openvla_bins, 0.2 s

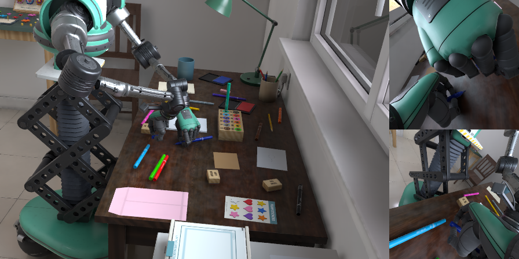R -137 36 1576, -8 90 43, -46 -42 78, 1, tips 18 36 106, 19 58 108, 6 45 63, -10 43 56, -22 41 51. L -42 59 1640, -6 89 45, -45 -42 79, 0, tips 17 -35 106, 19 -55 106, 7 -45 63, -10 -43 56, -22 -42 51. Base. Camera 780, 8 -89 -44

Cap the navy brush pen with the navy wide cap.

128 128 128 128 128 128 0 127 128 129 128 128 128 128 128 128 128 128 128 128 128 128 128 128 128 128 128 128 1 125 145 137 124 114 140 128 128 128 128 128 128 128 128 128 128 128 128
